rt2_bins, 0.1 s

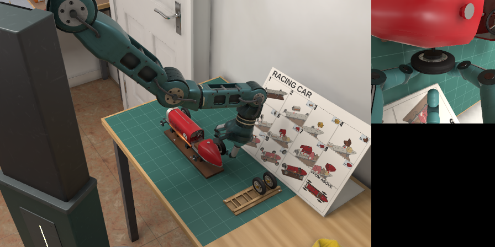R 419 -261 66, 28 44 -85, 80 39 47, 43, tips 0 -30 152, 25 15 152, -26 15 152. Base. Camera -577 -641 997, 69 37 -62, 47 -88 -2

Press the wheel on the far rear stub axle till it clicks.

0 124 130 128 129 129 128 179 128 128 128 128 128 128 128 128 128 128 128 128
